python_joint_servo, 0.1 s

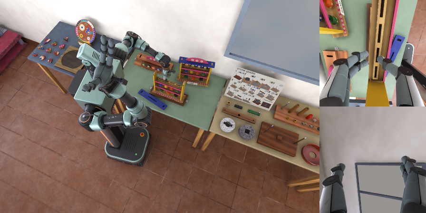R joints 103 -10 101 -35 -41 -76, 320 -258 2088, 22 -31 93, 15 95 28, 126, tips 0 -75 146, 12 74 147, -12 74 147. L joints -23 64 112 56 -74 101, 358 449 1011, 7 0 -100, -16 -99 -2, 20, tips 0 19 146, 12 -18 147, -12 -18 146. Torso joints 921. Base. Camera 591 -562 2553, -13 42 -90, 97 25 -3
right.servo_j([1.805, -0.174, 1.771, -0.615, -0.709, -1.327])
right.gripper.move(0.126)
right.move_thumb(0.000, -0.075, 0.146)
right.move_index(0.012, 0.074, 0.147)
right.move_middle(-0.012, 0.074, 0.147)
left.servo_j([-0.399, 1.113, 1.946, 0.976, -1.287, 1.765])
left.gripper.move(0.020)
left.move_thumb(0.000, 0.019, 0.146)
left.move_index(0.012, -0.018, 0.147)
left.move_middle(-0.012, -0.018, 0.146)
torso.move(0.921)
base.move(0.000, 0.000, 0.000)

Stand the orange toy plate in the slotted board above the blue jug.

left.servo_j([-0.365, 1.123, 1.841, 1.019, -1.352, 1.678])
left.gripper.move(0.022)
left.move_index(0.012, -0.019, 0.147)
left.move_middle(-0.012, -0.019, 0.146)
